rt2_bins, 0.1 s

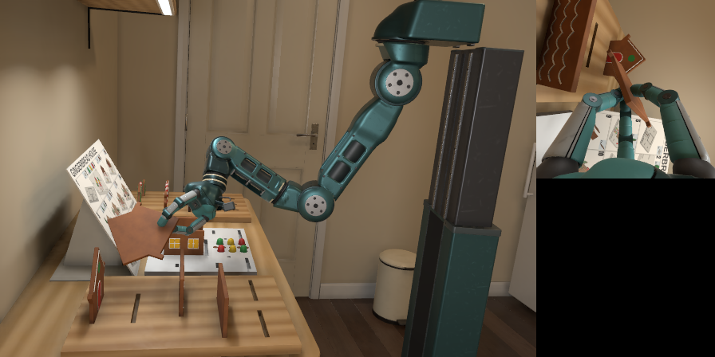R 580 152 155, 62 69 -38, 62 -12 78, 3, tips 0 -6 153, 14 8 152, -6 4 152. Base. Camera 350 1161 513, 1 -97 -22, -100 -3 7

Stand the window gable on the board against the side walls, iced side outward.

0 133 122 128 116 115 147 255 128 128 128 128 128 128 128 128 128 128 128 128
